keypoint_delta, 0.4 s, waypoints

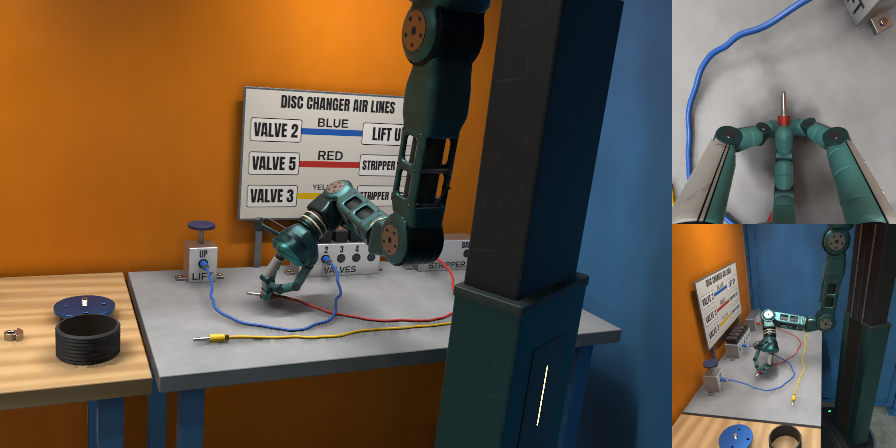R -93 480 1305, -39 92 6, 54 18 82, 11, tips 0 -15 152, 13 8 153, 10 -6 134. Base. Camera 1356, 2 24 97, 100 -8 0

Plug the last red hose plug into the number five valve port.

R497481495507502522499498502t500508496i489494495m500500500 B500500500
